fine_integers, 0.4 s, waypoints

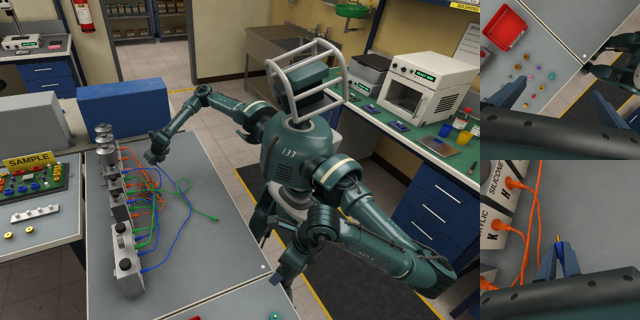R 420 -534 69, 14 -49 -86, -96 -28 0, 14. L 332 316 292, 9 -24 -97, -93 -36 1, 110. Base. Camera 663 571 940, -44 -65 -62, -84 54 3
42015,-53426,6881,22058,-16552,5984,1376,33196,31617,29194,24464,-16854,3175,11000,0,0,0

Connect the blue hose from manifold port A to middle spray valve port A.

44370,-48820,13592,24563,-13528,6653,0,33216,31594,29157,24466,-16855,3175,11000,10,-3,0
